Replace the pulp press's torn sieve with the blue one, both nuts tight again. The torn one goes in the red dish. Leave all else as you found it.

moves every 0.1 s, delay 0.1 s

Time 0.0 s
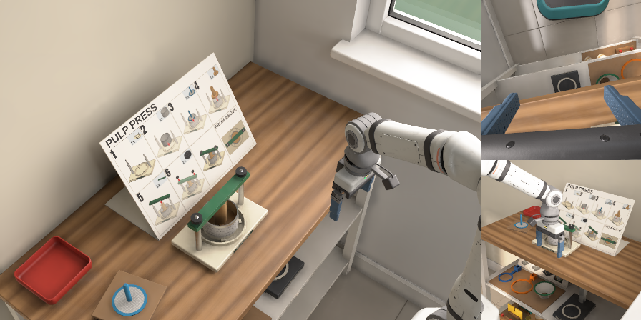C548 R564775468499600501430500429110e605676395

hold
B500500502
B500500509
B500500519
B500500531
B500500544
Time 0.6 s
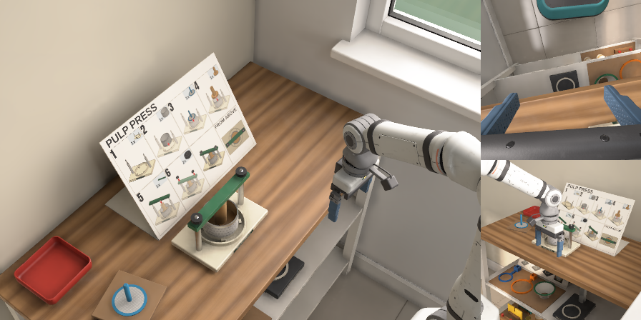C548 R562775467499600500431500428110e605676395

R499500499 B500500556
R499500499 B500501566
B500501576
B500501585
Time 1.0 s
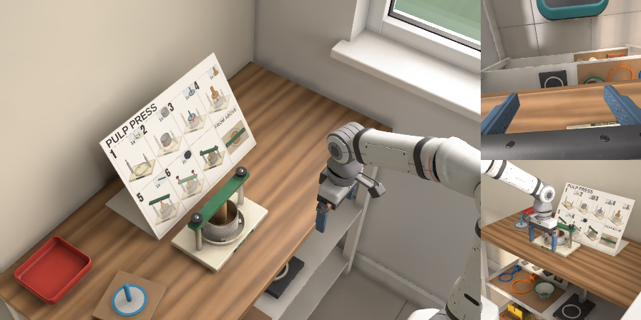C548 R554775460499600500438500421110e604676393

B501502595
R499500499 B501502602
B501502608
B501504612
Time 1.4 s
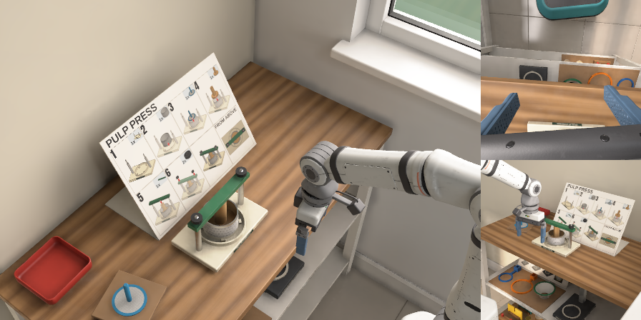C548 R539775447499600500454500411110e601676390

R498500499500499500500 B500504615
B499504617
B502507614
B501506609
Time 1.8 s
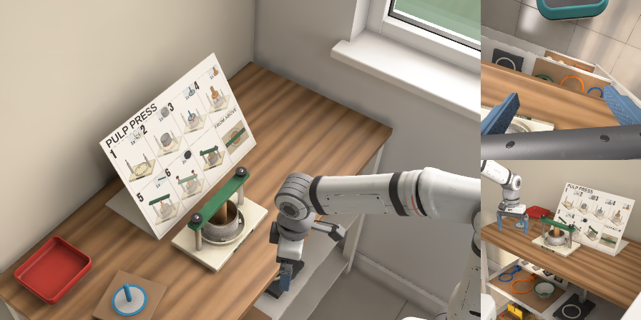C548 R523775421499600500482500402110e598676385

B497502606
R504498503 B500508598
B500508594
B500505590
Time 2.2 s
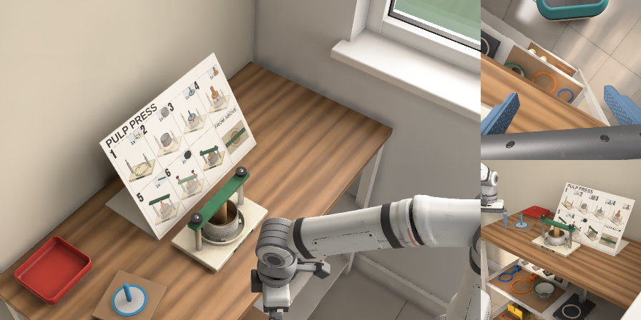C548 R514776397500600500505500400110e597676380

B505510578
B504508564
R501500504 B502505553
R502499504 B502508546
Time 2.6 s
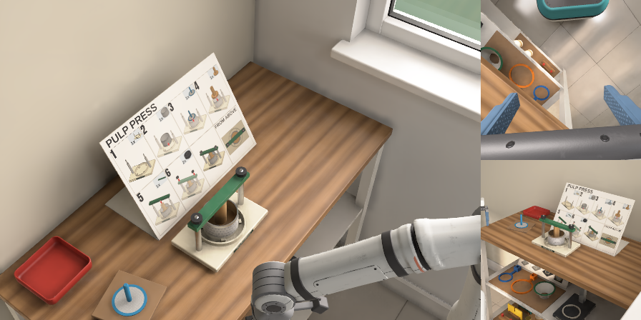C548 R513775378499600500525500403110e597676375

B500507540
R501500503500501500500 B499507533
B500508522
B500508511
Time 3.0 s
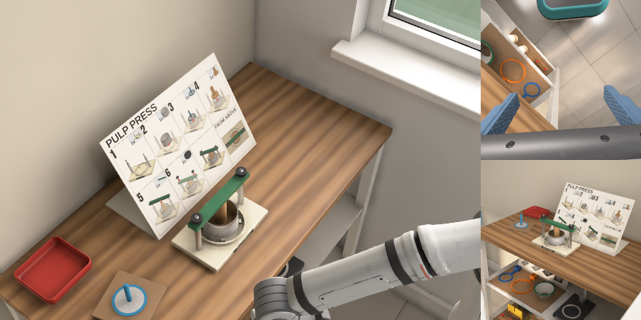C548 R513775369499600500532500405110e597676373

R500499502 B502508499
B505508485
B508508470
B511508451
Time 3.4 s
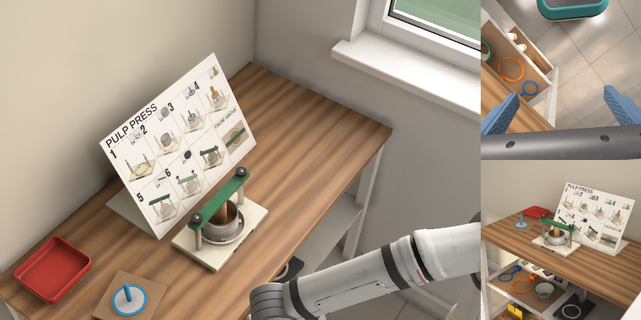C548 R511775367499600500532500405110e595676372

R500500501 B513507433
B515506418
R500500501 B518505403
R500500501 B521503392
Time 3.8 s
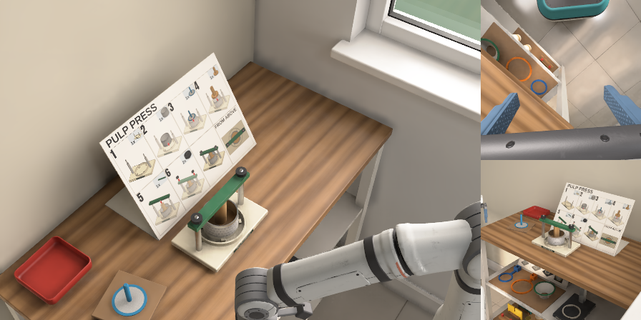C548 R505775376499600500523500403110e589676373

B523502380
R499501501500501500500 B524501371
B526499367
R500500501 B528496366
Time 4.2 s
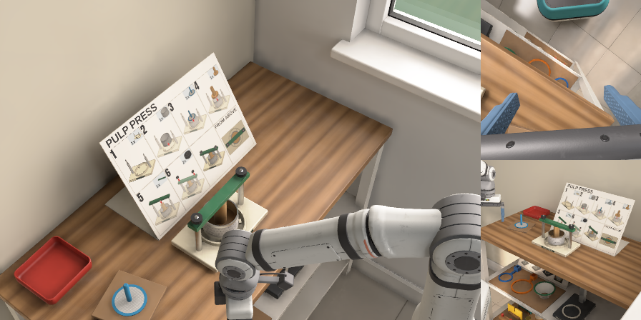C548 R498775396499600500502500400110e580676375

B527496366
B527494366
B530490376
B527492390
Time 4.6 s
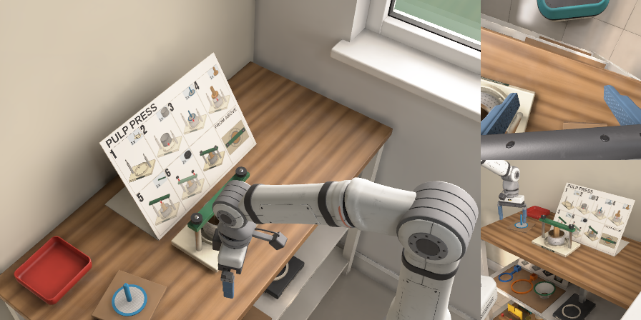C548 R497775426499600501474500404110e570676382

B524494398
B526487418
B521490433
R500499495 B515492446
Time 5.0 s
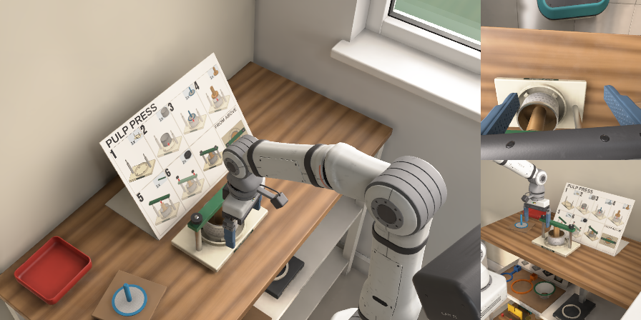C548 R502776454500600500449500414110e562676391

B513487464
R499502504499499500500 B509487471
B506487476
B503486485
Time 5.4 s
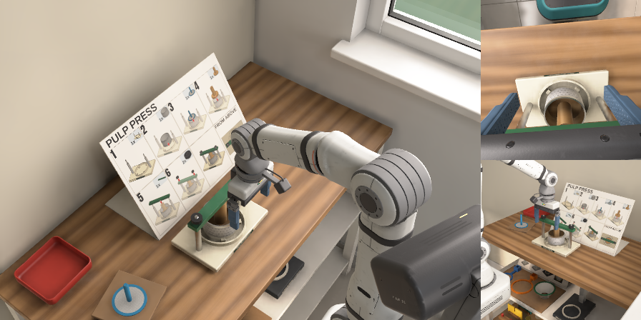C548 R505775463499600500440500420110e557676396

R500500500
R500499498
hold
hold
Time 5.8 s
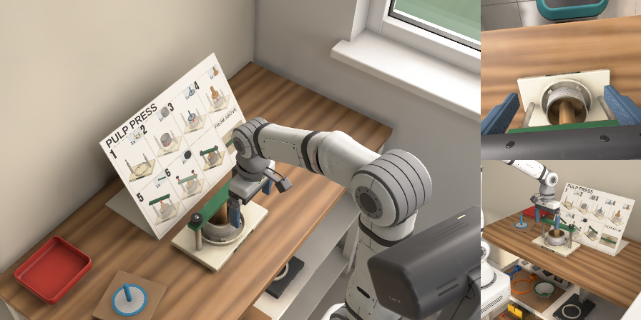C548 R506775463499600500439500420110e556676397

hold
hold
hold
hold
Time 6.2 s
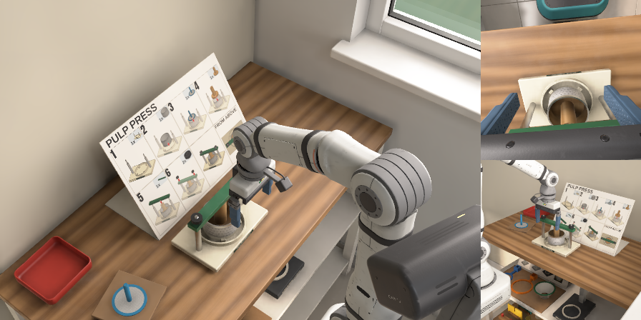C548 R506775464499600500439500421110e556676397

R499497505500514500460 B500500500
R498494510500529500460
R497491514500541500460
R496490516500549499460
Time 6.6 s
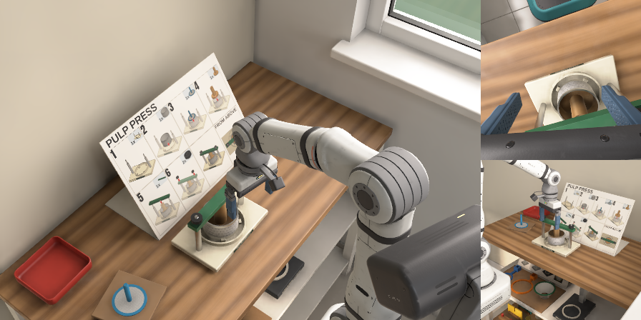C548 R506774466499600500424500435104e556676398

R496489518500552499460
R496489519501553500460
R496489518501554500467
R496489518500554500500
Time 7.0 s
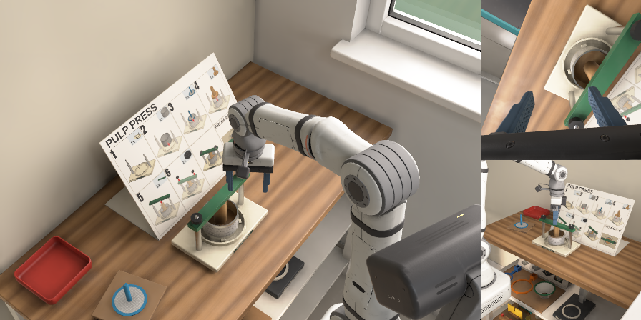C548 R504769475500600501401500516068e553676402

R496489519500553500500
R496489518500553500500
R496489518501554500500
R496489518501554500500
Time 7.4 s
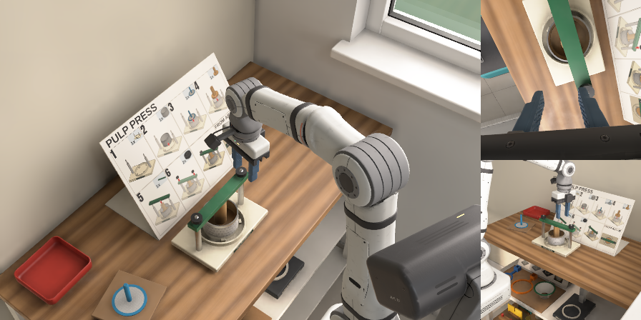C548 R502764482500600500436500577044e550678407

R495489518501553500500
R496490517500553500500
R496495516500553500500
R497501514500552500500
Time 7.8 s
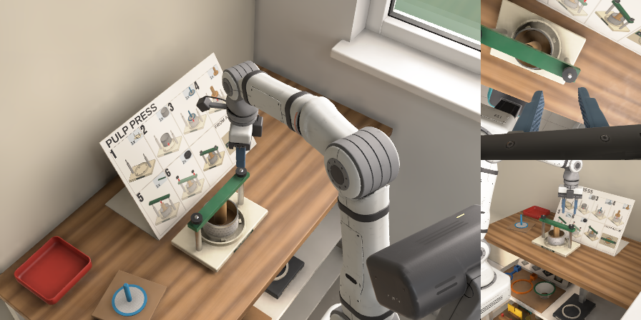C548 R500759490500600500522500598044e548679412

R498508509501543500500
R499512504501531499500
R500508501500516500500
R500503500500505500500
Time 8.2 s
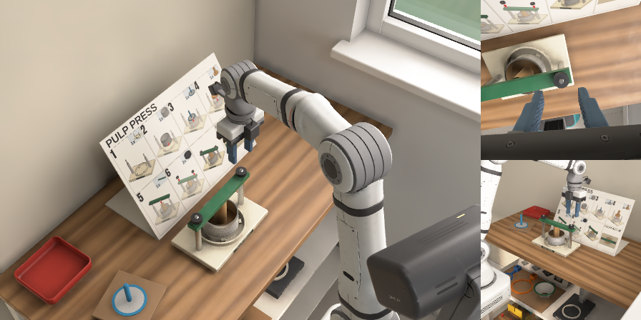C548 R500763494500600500571500570044e546680416

hold
hold
R500510500
R501520500
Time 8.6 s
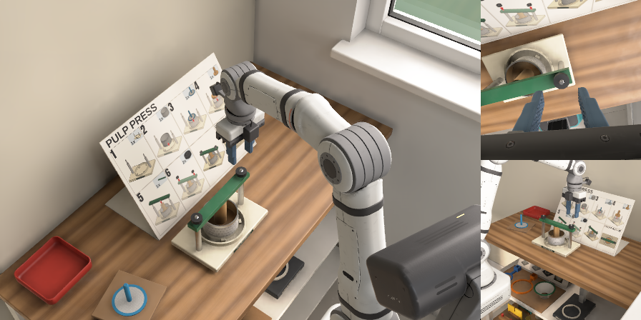C548 R500764494500600500572500569044e546680417

R501526500
R501527500
R501525499
R500520500500500500474
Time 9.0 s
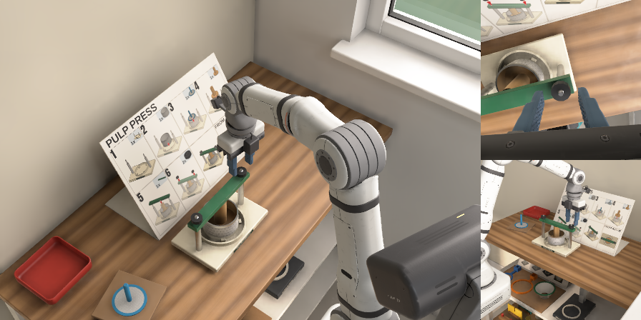C548 R500775494500600500572500569044e544681419

R500511500
hold
hold
hold
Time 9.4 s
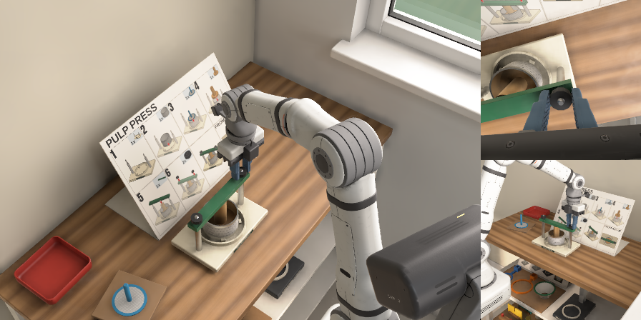C548 R500779494500600500572500569027e543682421

hold
R500499500500496500500
R500498500500476501500
R500497500500453501500
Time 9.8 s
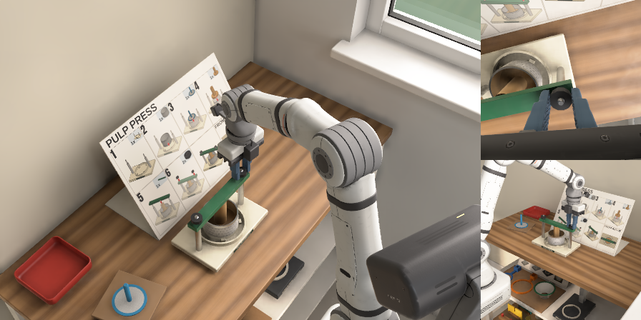C548 R500779494500600500567500574026e543682421

R500496500500442501500
R500495500499441500500
R500494500499441500500
R500494500499441501500
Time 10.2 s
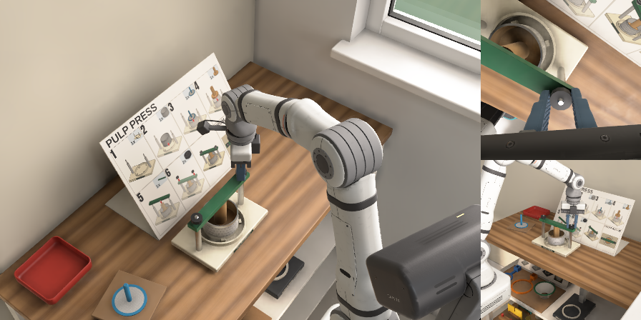C548 R500779493500600500488500599026e543682421

R500494500500441501500
R500494501500441501500
R500494501500440500500
R500494501500440500500
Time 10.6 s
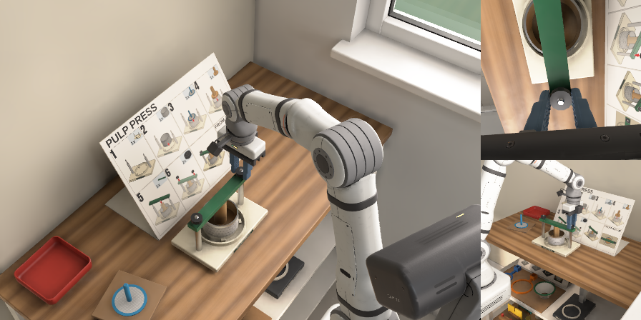C548 R500779493500600500415500553026e543682421

R500494501500441500500
R500494501500441501500
R499494501500441501500
R499494501500441500500
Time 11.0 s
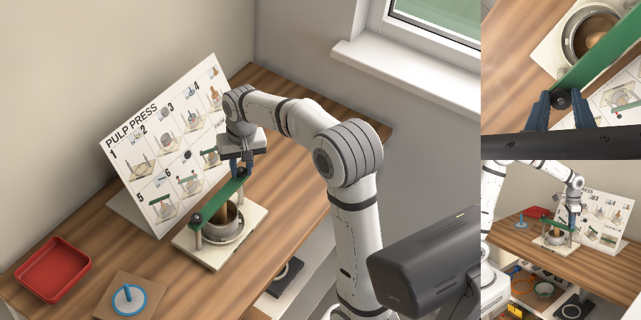C548 R500779493500600500406500467026e543682421

R499494501500440500500
R499494501500440501500
R499494501500441501500
R499494501500441501500
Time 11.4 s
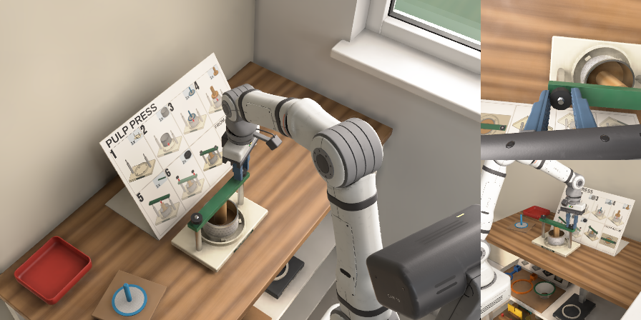C548 R500779493501600500467500406026e543682421

R499494500500441501500
R499495500500441501500
R499495500500440501500
R499495500499440501500
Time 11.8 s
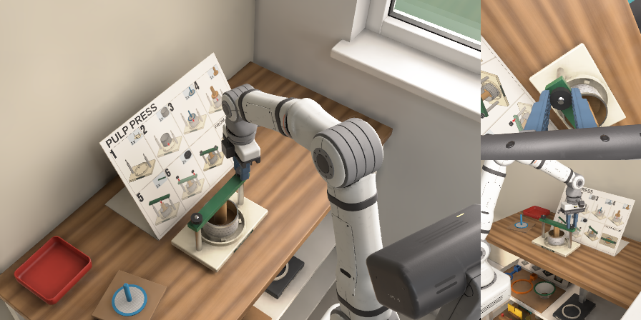C548 R500779494500600500553500415026e543682421

R499495500499441501500
R499495500500441501500
R499495500500441501500
R499495500500445501500
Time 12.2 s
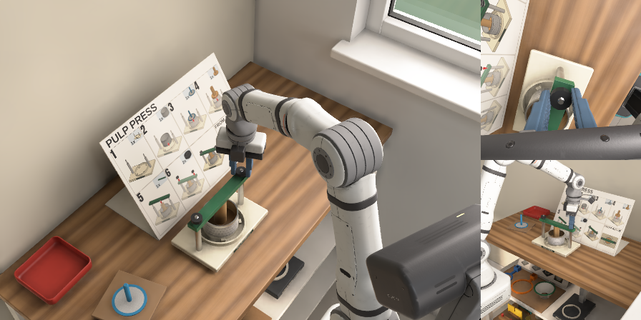C548 R500779494500600500599500489026e543682421

R499495500500465500500
hold
R500495500500498500500
hold
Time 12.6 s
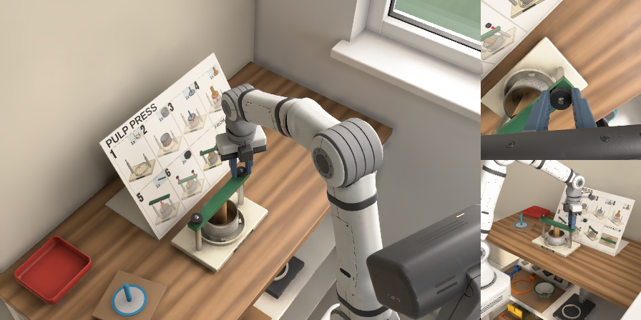C548 R500779494500600500595500530026e543682421

hold
R500495500500500501510
R500495500500500501509
hold
hold
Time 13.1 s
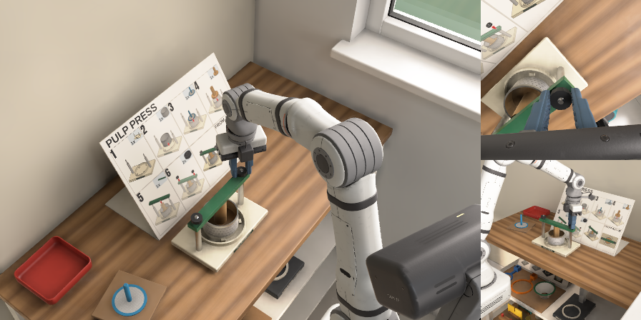C548 R500779494500600500595500531026e543682421

hold
hold
R500501499500505499500
R500502499500525499500
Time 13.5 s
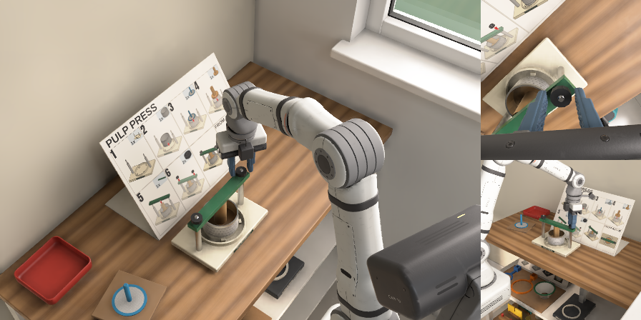C548 R500777494499600500595500531035e544682420

R500502499500547500500
R501502500500557500500
R501502500500559500500
R500502500500559499500
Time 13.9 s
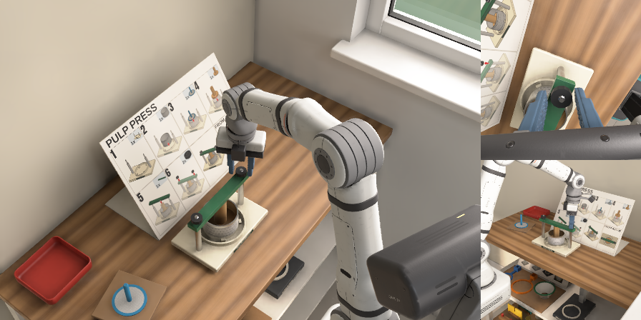C548 R500778494500600500596500473035e543682421

R500501500501559499500
R500501500501560500500
R501500500500560500500
R501500500500559500500
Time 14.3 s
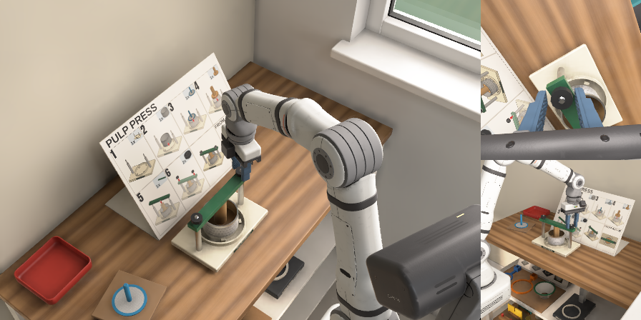C548 R500779494500600500538500408035e543682421

R500500500500559499500
R500499500500559499500
R500499500501559500500
R500500500501559500500
